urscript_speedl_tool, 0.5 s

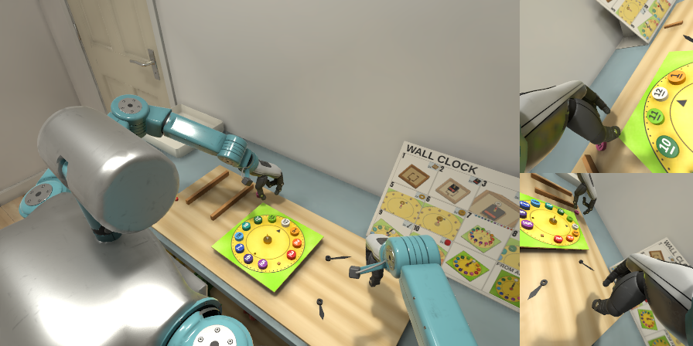R 221 654 450, 0 100 1, 9 0 100, 19, tips 15 23 125, 15 71 125, 6 44 74. L 2 719 791, 0 100 -1, -88 0 -47, 18, tips 15 -24 124, 15 -70 126, 6 -43 73. Base. Camera 801, -3 62 78, 100 4 0

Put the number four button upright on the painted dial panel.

speedl(in_tool([0.000, 0.000, 0.000, 0.00, 0.00, 0.00]), a=5) # right
rq_move(205) # right
set_thumb([0.000, 0.000, 0.000]) # right
set_index([0.000, 0.000, 0.000]) # right
set_middle([0.000, 0.000, 0.000]) # right
speedl(in_tool([-0.134, -0.011, 0.004, 0.00, 0.00, -0.80]), a=5) # left
rq_move(206) # left
set_thumb([0.000, 0.000, 0.000]) # left
set_index([0.000, 0.000, 0.000]) # left
set_middle([0.000, 0.000, 0.000]) # left
set_base([0.000, 0.000, 0.000])
